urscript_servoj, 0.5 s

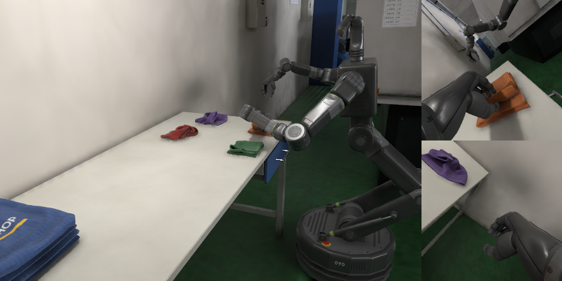R joints 65 60 -47 101 58 -76 33, 557 -343 917, 0 0 -100, 100 0 0, 26, tips 15 26 124, 21 67 125, 4 67 125, -13 68 122, -28 69 109. L joints 45 38 -37 90 108 -72 -66, 470 100 836, -1 -46 -89, 2 89 -46, 21, tips 15 -30 124, 21 -66 126, 4 -65 125, -12 -64 122, -28 -69 110. Torso joints 229. Base. Camera -33 1860 1405, 39 -86 -33, -91 -41 -3
servoj([1.1366, 1.0471, -0.8245, 1.7572, 1.0130, -1.3295, 0.5673]) # right
rq_move(185) # right
set_thumb([0.015, 0.026, 0.124]) # right
set_index([0.021, 0.067, 0.125]) # right
set_middle([0.004, 0.067, 0.125]) # right
set_ring([-0.013, 0.068, 0.122]) # right
set_little([-0.028, 0.069, 0.109]) # right
servoj([0.7861, 0.6558, -0.6448, 1.5661, 1.8934, -1.2529, -1.1476]) # left
rq_move(200) # left
set_thumb([0.015, -0.030, 0.124]) # left
set_index([0.021, -0.066, 0.126]) # left
set_middle([0.004, -0.065, 0.125]) # left
set_ring([-0.012, -0.064, 0.122]) # left
set_little([-0.028, -0.069, 0.110]) # left
set_torso([0.229])
set_base([0.000, 0.000, 0.0000])

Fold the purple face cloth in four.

set_index([0.021, 0.068, 0.125]) # right
set_little([-0.028, 0.070, 0.109]) # right
servoj([0.8406, 0.6734, -0.6865, 1.5968, 1.8247, -1.2754, -1.0653]) # left
rq_move(190) # left
set_thumb([0.015, -0.027, 0.124]) # left
set_index([0.021, -0.066, 0.125]) # left
set_middle([0.004, -0.066, 0.125]) # left
set_ring([-0.012, -0.068, 0.121]) # left
set_little([-0.028, -0.069, 0.109]) # left
set_base([0.000, 0.000, -0.0002])
